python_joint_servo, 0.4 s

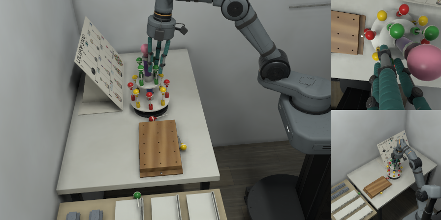R joints 32 -27 28 60 -25 99 -94, 639 -97 215, 17 8 -98, 84 -53 11, 30. Torso joints 647. Base. Camera 522 1007 906, 6 -77 -63, -100 -4 -4
arm.servo_j([0.564, -0.470, 0.483, 1.054, -0.433, 1.727, -1.645])
arm.gripper.move(0.030)
torso.move(0.647)
base.move(0.000, 0.000, 0.000)

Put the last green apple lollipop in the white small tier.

arm.servo_j([0.558, -0.460, 0.482, 1.034, -0.445, 1.757, -1.659])
arm.gripper.move(0.035)
